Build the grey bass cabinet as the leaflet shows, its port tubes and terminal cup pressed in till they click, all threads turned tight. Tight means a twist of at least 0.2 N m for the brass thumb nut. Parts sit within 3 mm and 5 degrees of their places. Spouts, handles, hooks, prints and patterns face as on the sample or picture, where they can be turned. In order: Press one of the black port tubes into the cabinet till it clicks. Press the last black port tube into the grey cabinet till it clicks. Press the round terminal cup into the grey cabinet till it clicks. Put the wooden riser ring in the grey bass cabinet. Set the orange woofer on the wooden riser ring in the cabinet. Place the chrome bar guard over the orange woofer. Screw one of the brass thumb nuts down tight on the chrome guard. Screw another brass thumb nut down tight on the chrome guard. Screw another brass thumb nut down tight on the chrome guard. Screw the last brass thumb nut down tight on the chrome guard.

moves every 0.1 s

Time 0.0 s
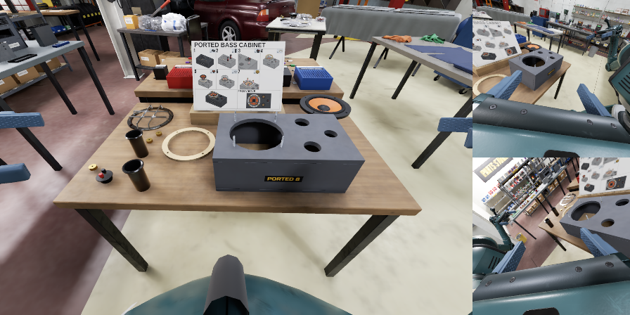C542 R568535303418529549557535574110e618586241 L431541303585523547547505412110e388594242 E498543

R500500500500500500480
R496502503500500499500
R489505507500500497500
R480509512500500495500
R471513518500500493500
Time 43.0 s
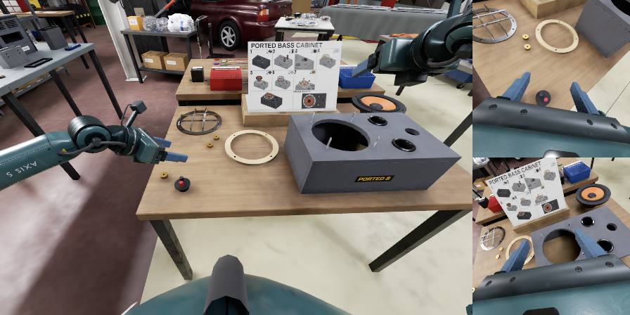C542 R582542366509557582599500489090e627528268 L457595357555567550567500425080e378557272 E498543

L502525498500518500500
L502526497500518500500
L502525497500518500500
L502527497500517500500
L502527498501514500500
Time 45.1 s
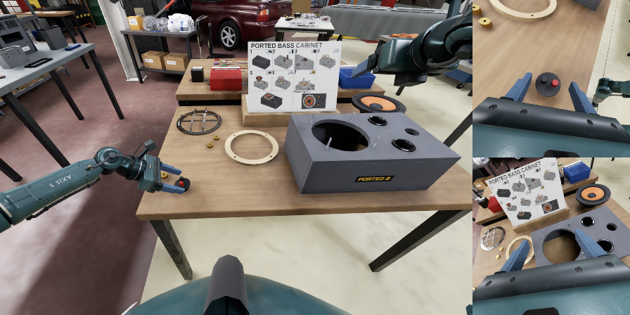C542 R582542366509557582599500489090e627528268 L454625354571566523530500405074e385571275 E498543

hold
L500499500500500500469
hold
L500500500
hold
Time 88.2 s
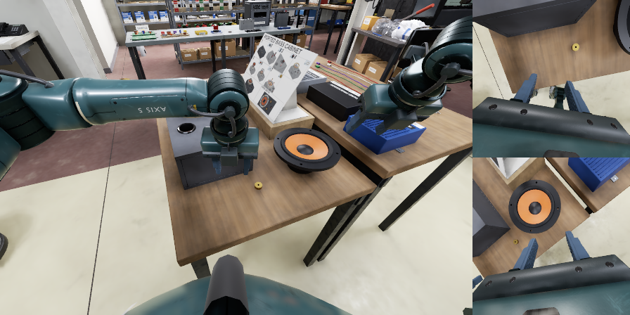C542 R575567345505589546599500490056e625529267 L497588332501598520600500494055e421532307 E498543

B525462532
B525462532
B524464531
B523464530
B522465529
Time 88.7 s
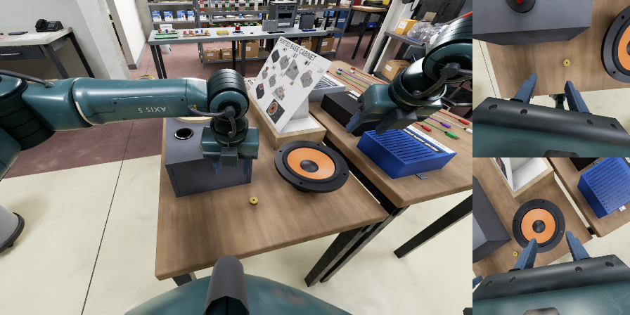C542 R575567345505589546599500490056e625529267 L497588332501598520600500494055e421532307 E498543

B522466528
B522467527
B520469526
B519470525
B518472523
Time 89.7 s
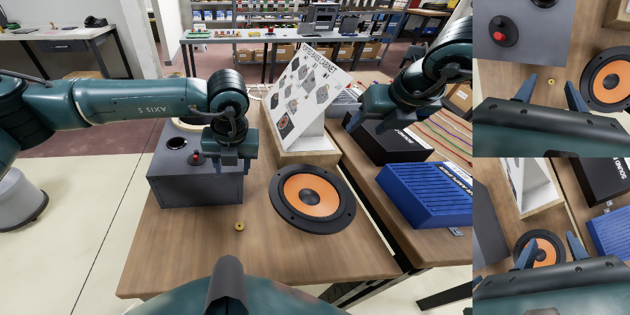C542 R575567345505589546599500490056e626529268 L497588332501598520600500494055e422532307 E498543

B510484513
B509486512
B507488510
B506491508
B504493505
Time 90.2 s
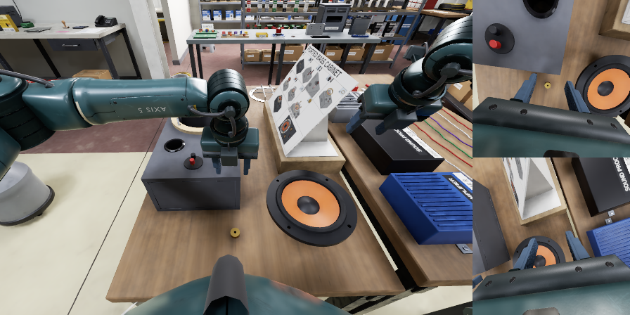C542 R575567345505589546599500490056e626529270 L497588332501598520600500494055e422532307 E498543

B503496503
B501498502
hold
hold
hold
hold
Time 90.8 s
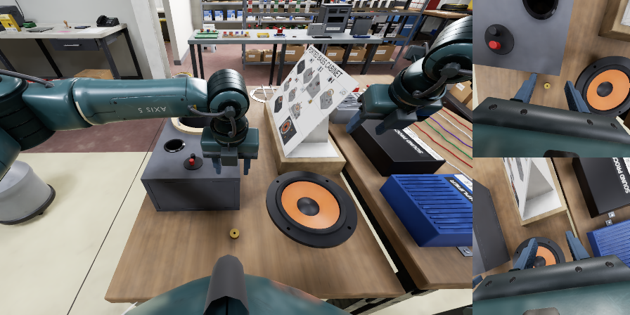C542 R575567345505588546599500490056e626529270 L497588332501598520600500494055e422532308 E498543

R499506495497500500500 L508502498498500500500
R498514489494500501500 L517504495496501500500
R496524482490500501500 L529507492494502501500
R495532476486500501500 L537510490492502501500
R494537472484500502500 L542516489491502501500
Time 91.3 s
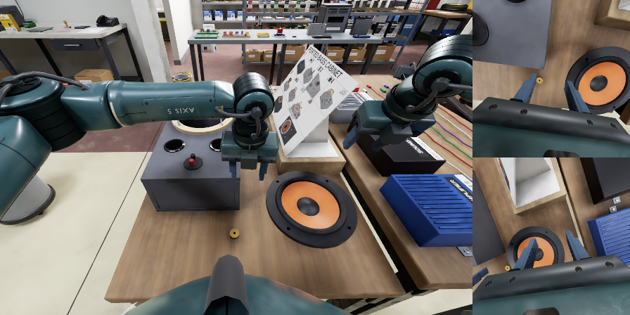C542 R573576337504594533599500489056e627531270 L509591329501599511600500492055e434534310 E498543

R493539470482500502500 L542520489491502501500
R493540468482500502500 L531524492493502500500
R493538471483500502500 L516525496496501500500
R494535479487500501500 L506520498
R497531487492500501500e498505504 L502512500
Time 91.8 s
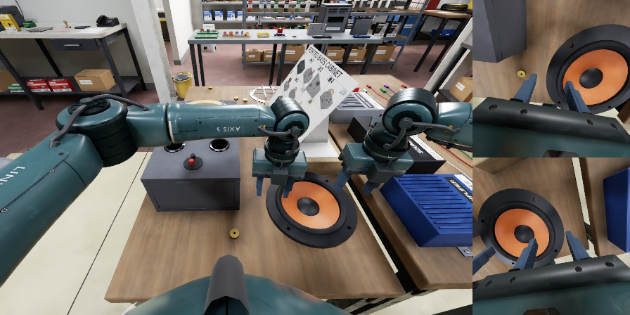C542 R570597322500600503599500489056e626536272 L522603325499600500599501489055e449542310 E498543

R499522494e499503502 L500505500
R499512498e499502501
R500505500500500500500
hold
R500500500
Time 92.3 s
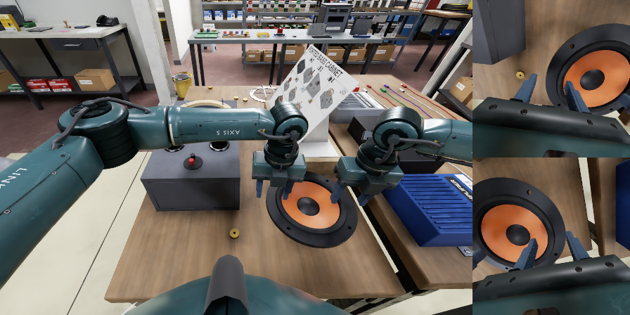C542 R570603320500600500599500489056e626537272 L522604325500600500599500489055e449543310 E498543

hold
hold
hold
R505502502 L503506502
R509506503 L506512504500500499500
R509510503 L506515503
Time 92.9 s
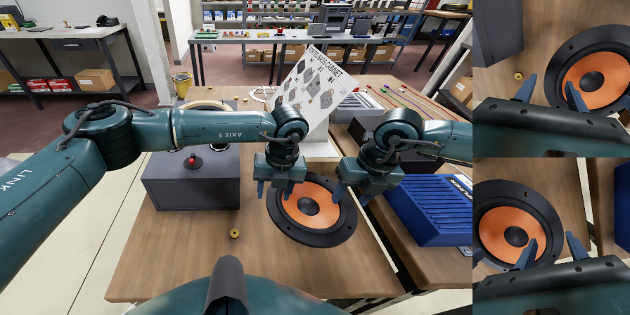C542 R572605321500600500599500489056e626537272 L524606326500600500599500489055e450544310 E498543

R505512502 L503515502
R501512501 L501512501
R500512500 L500509500
R500510500
R500508500
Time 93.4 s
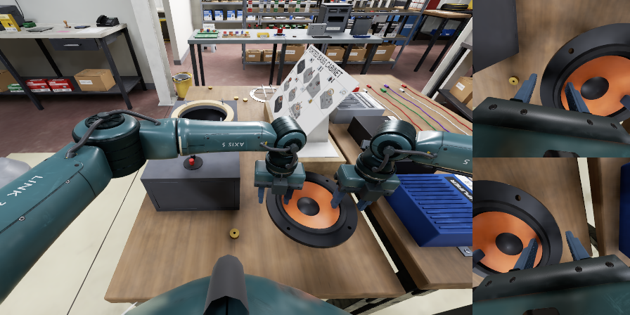C542 R573611321500600500599500489056e626539272 L524612326500600500599500489055e451547309 E498543

hold
hold
R500500500500500500471 L500500500500500500471
hold
hold
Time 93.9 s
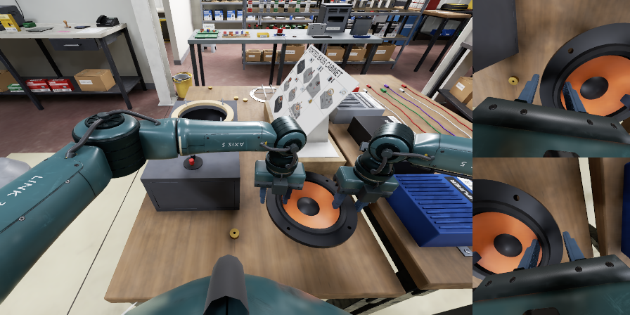C542 R572612321500600500599500489042e626540272 L525612326501600500599499489043e451547309 E498543

R502500500
hold
L498501502500499501500
hold
hold
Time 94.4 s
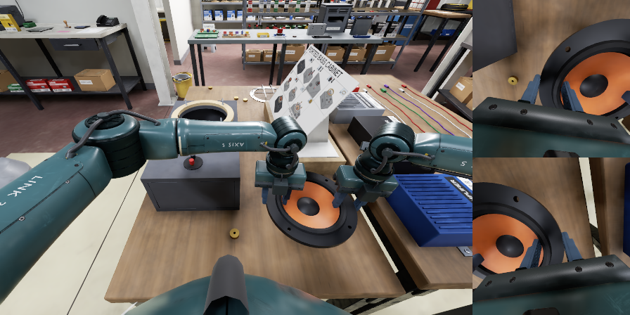C542 R573612322499600500599501488041e626540272 L525612326502600500599498487041e451547309 E498543

R502494498 L498495503
R501487498 L497487502
R499476497 L496476503
R497468495 L493467502
R493463494 L489462501
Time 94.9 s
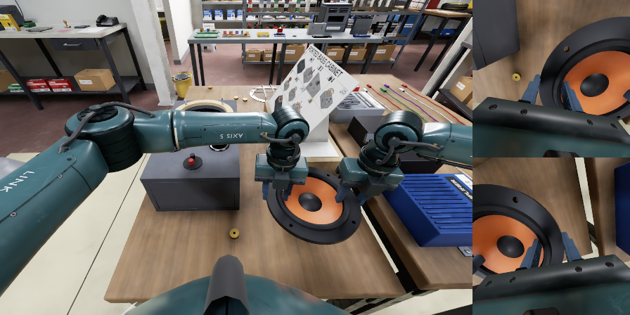C542 R572606321499600500599501487040e626538271 L525606325501600499599498486040e450543310 E498543

R489460494500497498500 L485458500501496501500
R487459494500496498500e496486507 L483458500
R487458494e495484508 L482457500
R487458493e494482508 L482456499501496501500
R487459493500496498500e493485509 L482457499
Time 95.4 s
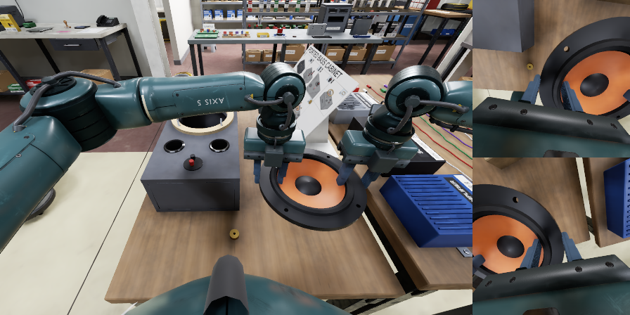C542 R565587320499600500599501488040e624531274 L518587323502600499599498487040e442533310 E498543

R487459493500495498500e492485510 L482457499502496502500
R487459493e491483510 L482457499502495502500
R488459493 L482458499
R488461493499496498500 L483459500501496501500e490473494
R490466493499495498500 L485464500e490469492
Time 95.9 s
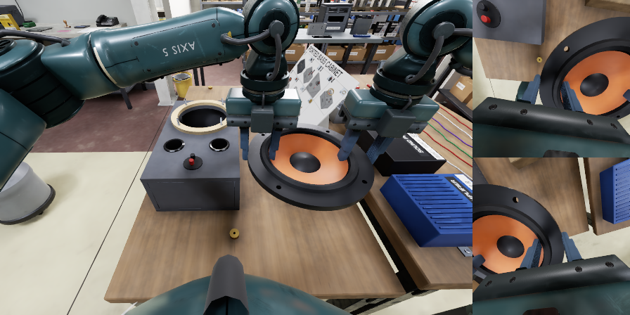C542 R557564319498600500599502489040e619523279 L510564321502600499599498489040e436522308 E498543

R493472493 L487471500e492476493
R495479494 L490478501e495485495
R497486496 L492484503
R500492496
L496493503
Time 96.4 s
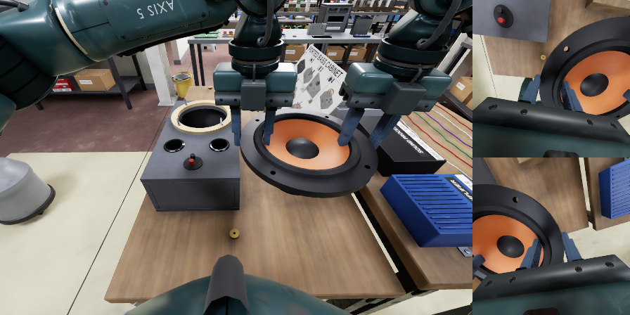C542 R554556318498600500599502489040e617519281 L507556320502600499599498490040e433516306 E498543

R502496496
hold
hold
B499501499
B498504497
B496506495
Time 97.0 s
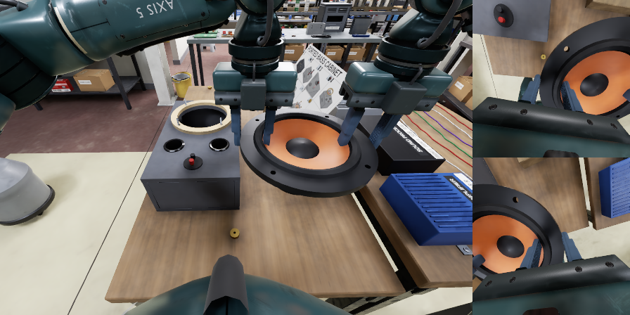C542 R554556318498600500599502489040e617519282 L507556320502600499599498490040e433516306 E498543

B495509493
B494511492
B492513490
B490515487
B489518485
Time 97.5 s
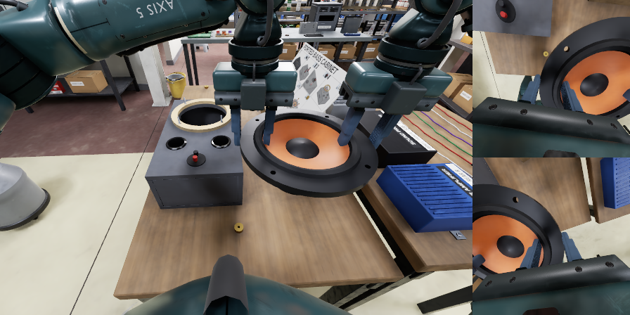C542 R554556318498600500599502489040e617519283 L507556320502600499599498490040e433516306 E498543

B488521484
B487523483
B486524481
B485526479
B484528477
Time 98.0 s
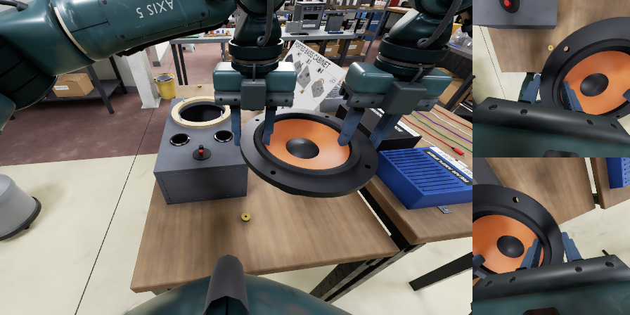C542 R554556318498600500599502489040e618519283 L506556320502600499599498490040e434516306 E498543

B483530476
B482531475
B481533474
B480534473
B480535472
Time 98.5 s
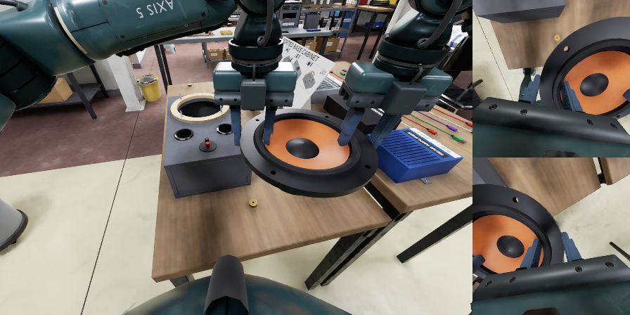C542 R554556318498600500599502489040e617519281 L507556320502600499599498490040e433516306 E498543

B479536471
B478538470
B478539469
B478540469
B477540469
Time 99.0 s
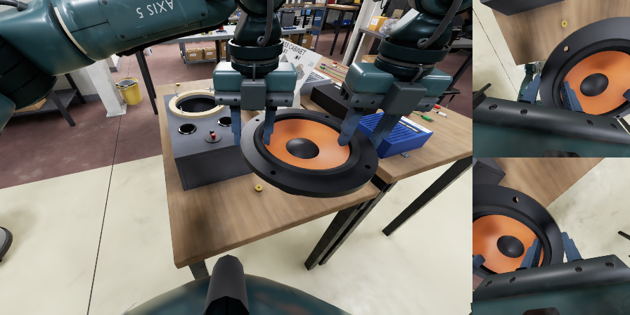C542 R554556318498600500599502489040e618519284 L507556320502600499599498490040e434516306 E498543

B477540468
B478540468
L497495504 B477541468
B477541468
B477540469
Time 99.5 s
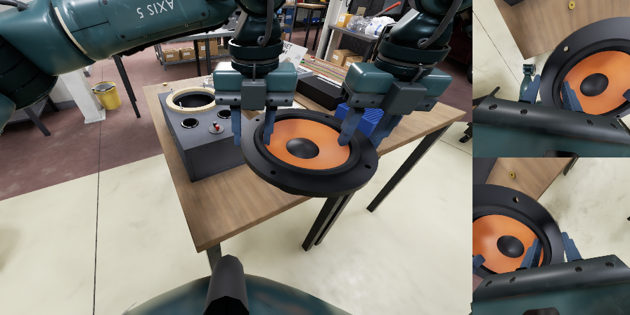C542 R554556318498600500599502489040e617519281 L507556320502600499599498490040e433516306 E498543

B478539469
B478538469
B479537470
B479538471
B479537471
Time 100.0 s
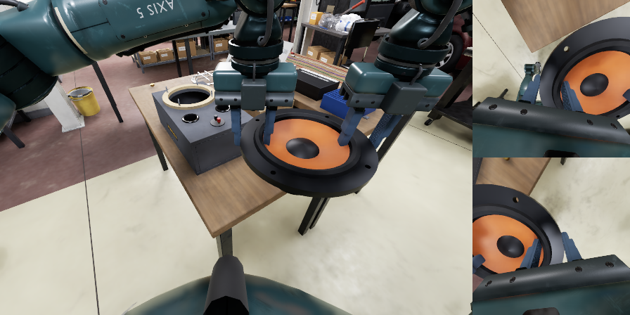C542 R554556318498600501599502489040e618519284 L507556320502600499599498490040e434516307 E498543

B480535472
B481533473
B481532475
B482531476
B483529477
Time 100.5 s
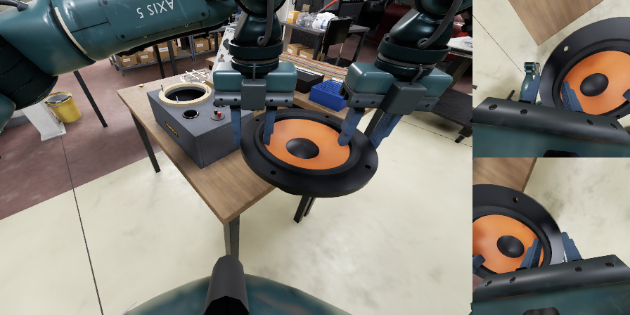C542 R554556318498600501599502489040e618519284 L507556320502600499599498490040e434516307 E498543

B484527478
B485525479
B487523482
B488521483
B489519485
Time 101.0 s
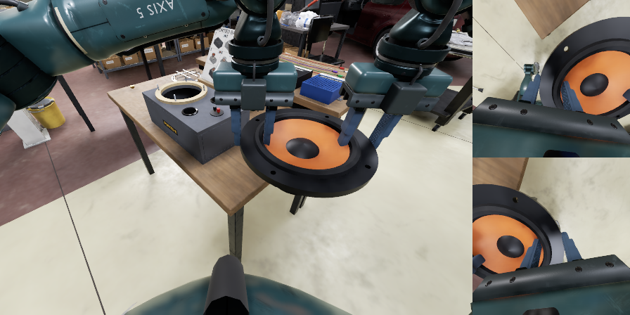C542 R554556318498600500599502489040e618519283 L507556320502600499599498490040e434516306 E498543

B490517487
B491515489
B493512490
B495509492
B496507494
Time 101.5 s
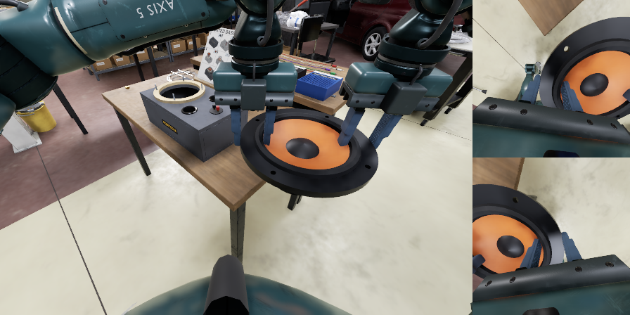C542 R554556318498600501599502489040e617519282 L507556320502600499599498490040e433516306 E498543

B497505496
hold
hold
B501501499
B502504498
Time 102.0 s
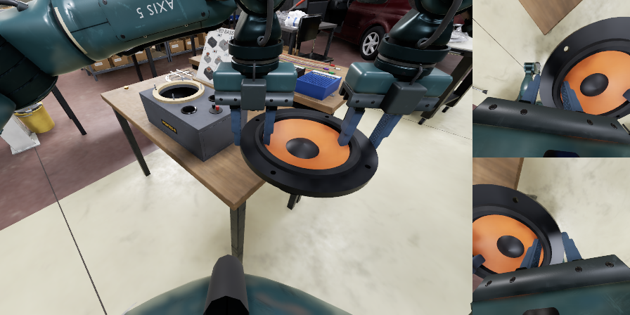C542 R554556318498600500599502489040e617519281 L507556320502600499599498490040e433516306 E498543

B503506497
B504507497
B505508496
B506510495
B507512494
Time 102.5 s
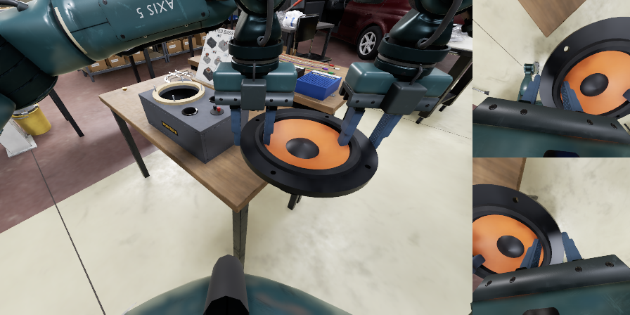C542 R554556318498600501599502489040e617519281 L507556320502600499599498490040e433516306 E498543

B508514493
B508515492
B509516491
B511517491
B512519490
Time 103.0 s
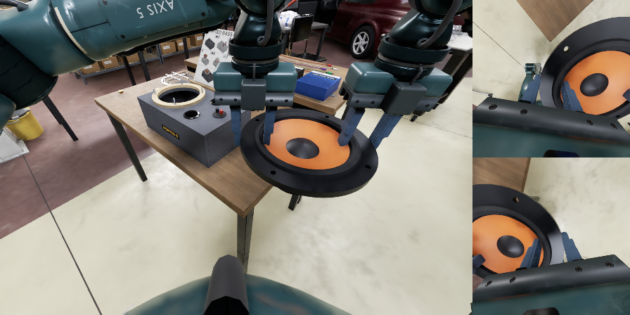C542 R554556318498600501599502489040e618519281 L507556320502600499599498490040e434516305 E498543

B513521489
B513522488
B514523488
B514525487
B515526486
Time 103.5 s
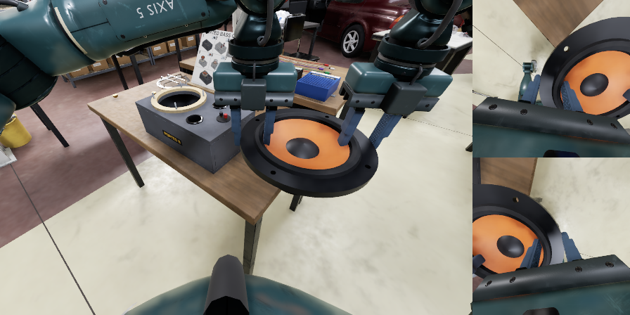C542 R554556318498600501599502489040e617519281 L507556320502600499599498490040e433516306 E498543

B516527486
B517528486
B518530485
B519530484
B520532483
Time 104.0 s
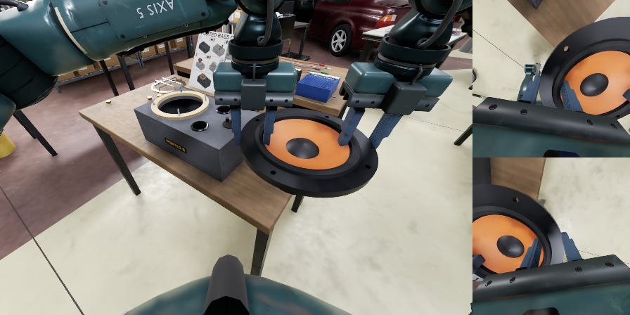C542 R554556318498600501599502489040e618519281 L507556320502600499599498490040e434516305 E498543

B520532483
B520534482
B521535481
B521536481
B522536481
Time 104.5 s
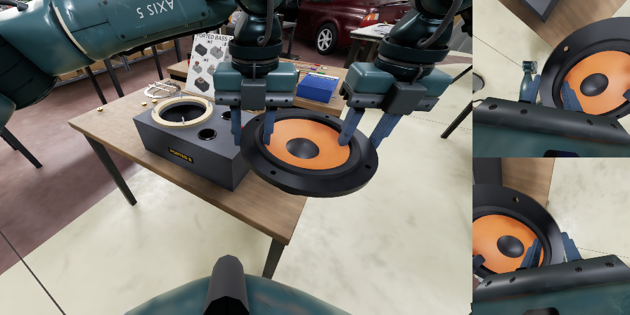C542 R554556318498600501599502489040e619519281 L507556320502600499599498490040e435516304 E498543

B522536481
B523537480
B523538480
B523538480
B523538480
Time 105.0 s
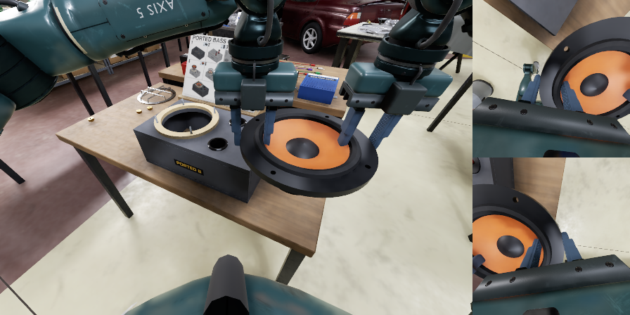C542 R554556318498600501599502489040e619519281 L507556320502600499599498490040e435516304 E498543

B524539479
B524540479
B525540479
B525540479
B525540479
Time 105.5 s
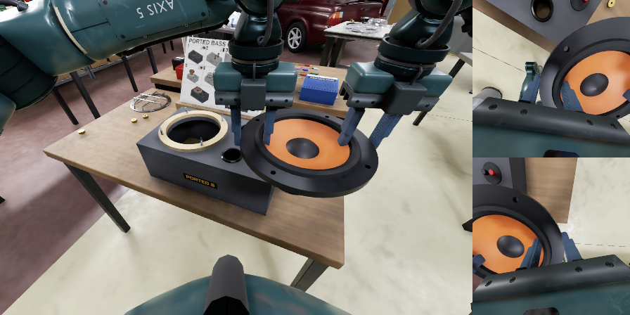C542 R554556318498600501599502489040e619519281 L507556320502600499599498490040e435516304 E498543

B524540479
B524540479
B524539479
B524540479
B524540479
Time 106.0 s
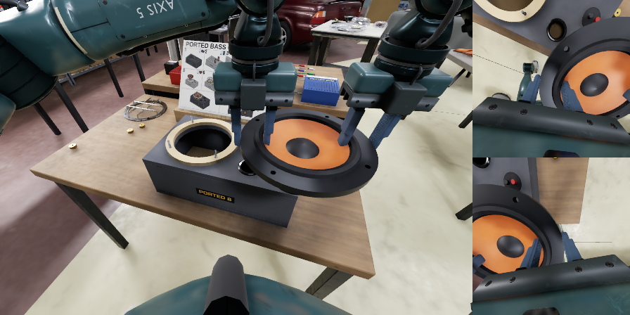C542 R554556318498600501599502489040e619519281 L507556320502600499599498490040e435516304 E498543

B524539479
B524539479
B524539479
B523538480
B523537481
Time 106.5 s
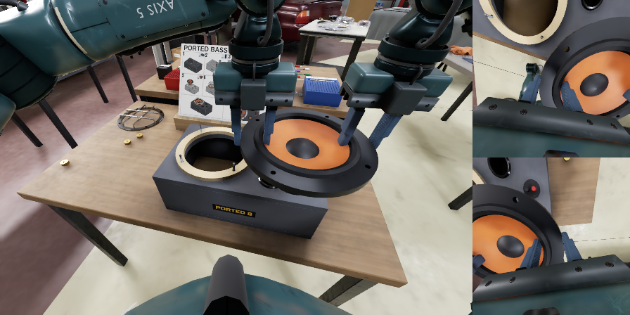C542 R554556318498600501599502489040e619519281 L507556320502600499599498490040e435516304 E498543

B523537481
B522537480
B521536481
B521535482
B521534482
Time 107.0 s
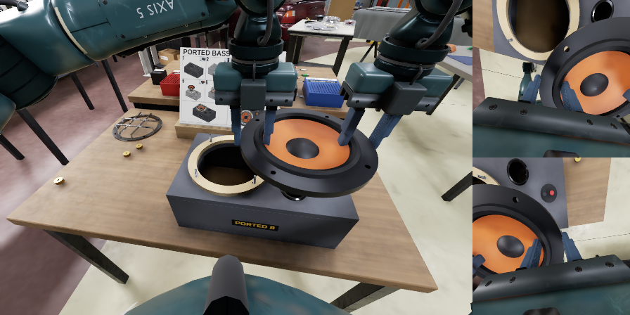C542 R554556318498600501599502489040e617519281 L507556320502600499599498490040e433516306 E498543

B520533482
B520532483
B519531484
B518530484
B517529485
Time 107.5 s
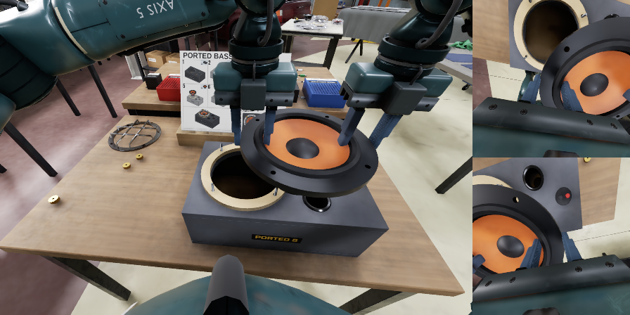C542 R554556318498600501599502489040e617519281 L507556320502600499599498490040e433516306 E498543

B517528485
B516526486
B515525487
B515524488
B514523488
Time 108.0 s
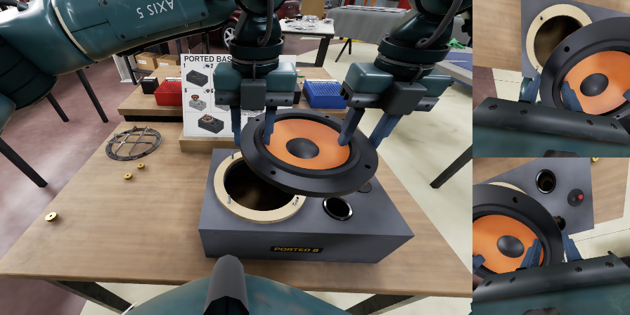C542 R554556318498600501599502489040e617519281 L507556320502600499599498490040e433516306 E498543

B513521488
B512520489
B511519490
B510517491
B509515492
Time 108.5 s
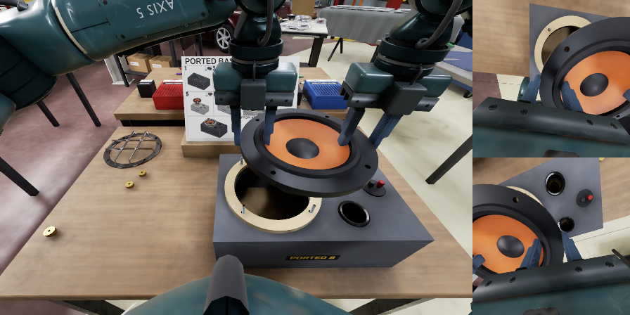C542 R554556318498600501599502489040e618519281 L507556320502600499599498490040e434516305 E498543

B508514493
B507513494
B506511495
B505509495
B505507496
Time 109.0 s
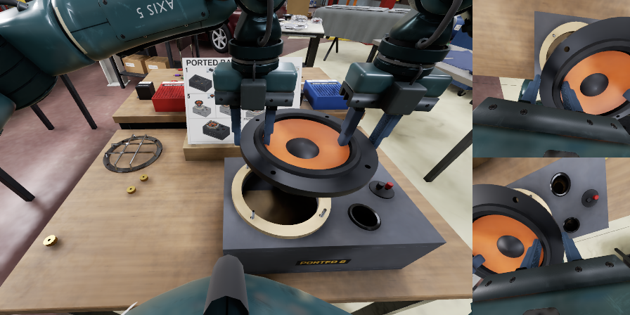C542 R554556318498600501599502489040e617519281 L507556320502600499599498490040e433516306 E498543

B504506497
B503504498
B501503498
hold
hold
